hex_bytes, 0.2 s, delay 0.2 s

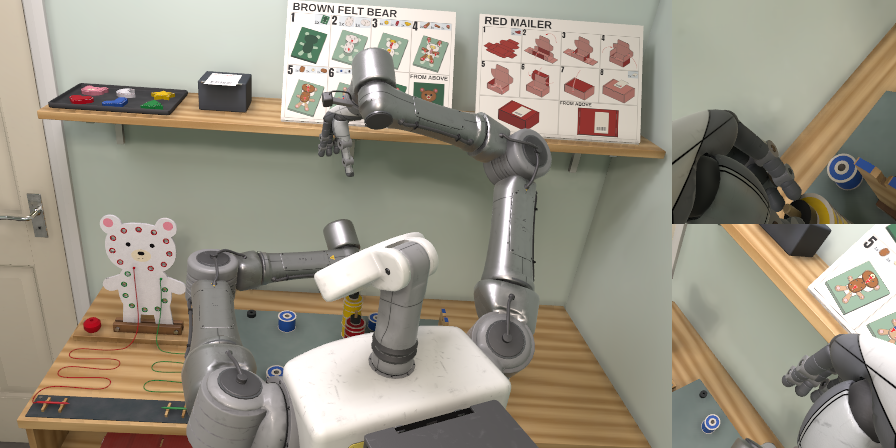R 28 426 1125, 0 100 0, -37 0 93, 104, tips 9 -10 133, 25 112 135, 7 113 135, -11 113 131. L 110 848 1287, 1 100 1, -33 2 -94, 13, tips 16 -37 134, 25 -66 135, 7 -66 135, -11 -44 70. Base. Camera 1058, 3 46 89, 100 -7 0

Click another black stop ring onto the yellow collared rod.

8008008008008008000008008008008008008008008008008008008007FF806874800800800EF08058018078007FD7FD8008047FE800801815800800800
